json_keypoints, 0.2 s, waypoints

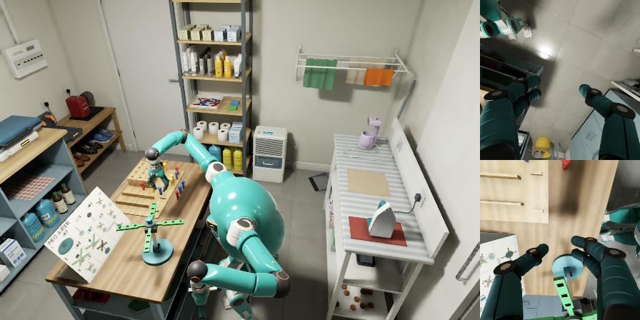R 393 -288 1069, 0 0 -100, -92 38 0, 34, tips 0 -26 145, 12 25 146, -12 25 147. L 295 465 1042, 1 1 -100, 16 99 1, 59, tips 0 39 145, 12 -37 146, -12 -37 146. Base. Camera 322 1119 2201, -23 -78 -58, -96 29 -2
{"right": {"points": [393.0, -288.5, 1188.9, 418.1, -298.5, 1068.8, 367.8, -277.8, 1068.9], "thumb": [0.0, -26.3, 145.4], "index": [11.5, 25.0, 146.3], "middle": [-11.5, 25.3, 147.1]}, "left": {"points": [293.5, 464.3, 1161.7, 301.2, 504.1, 1042.0, 288.4, 425.9, 1041.4], "thumb": [0.0, 38.9, 145.4], "index": [11.5, -37.5, 146.3], "middle": [-11.5, -37.5, 146.3]}, "base": [0.0, 0.0, 0.000]}

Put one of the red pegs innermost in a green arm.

{"right": {"points": [379.2, -337.6, 1173.9, 404.7, -345.8, 1053.8, 353.5, -328.8, 1053.9], "thumb": [0.0, -26.5, 145.2], "index": [11.5, 24.8, 146.3], "middle": [-11.5, 25.2, 147.2]}, "left": {"points": [293.7, 464.2, 1161.8, 301.3, 504.5, 1042.1, 288.5, 425.8, 1041.4], "thumb": [0.0, 39.1, 145.5], "index": [11.5, -37.8, 146.3], "middle": [-11.5, -37.8, 146.3]}, "base": [-0.1, 0.0, 0.000]}
